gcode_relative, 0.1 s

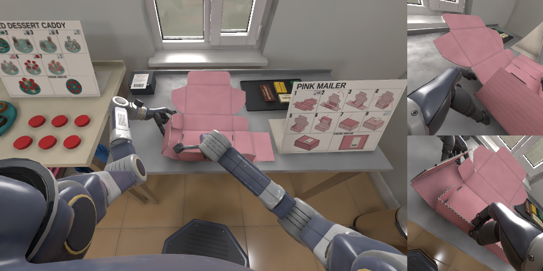R 413 63 815, -11 -2 -99, 96 25 -11, 0, tips 16 36 124, 23 48 124, 5 47 121, -10 43 56, -22 42 51. L 536 238 791, -30 -68 -67, -94 33 8, 96, tips 15 12 123, 23 -95 126, 6 -106 125, -10 -41 66, -21 -39 59. Base. Head 10 57. Camera 100 13 1429, 54 10 -83, 18 -98 0

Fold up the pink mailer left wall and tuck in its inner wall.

T1 G91 G1 X0.0 Y0.0 Z0.0 A0.1 B-0.4 C0.0 S0.1
T2 G91 G1 X0.0 Y0.0 Z0.0 A0.0 B0.0 C0.0 S95.8
